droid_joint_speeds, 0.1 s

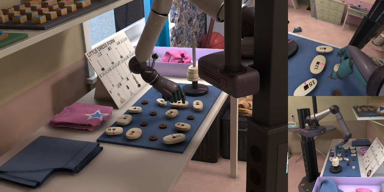R joints -29 69 13 88 145 -70 33, 401 145 75, 26 -32 -91, -77 -64 0, 45, tips 15 5 125, 15 88 126, 6 44 74, -10 41 65, -22 40 59. Torso joints 793. Base. Camera -1131 863 783, 87 -33 -37, -38 -92 -7

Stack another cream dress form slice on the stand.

[-0.04, 0.06, 0.11, -0.03, -0.04, -0.03, 0.13, 0.53, 0.000, 0.000, 0.000, 0.000, 0.000, 0.000, 0.000, 0.000, 0.000, 0.000, 0.001, 0.013, 0.000, 0.000, 0.000, -0.001, 0.000, 0.000, 0.00]
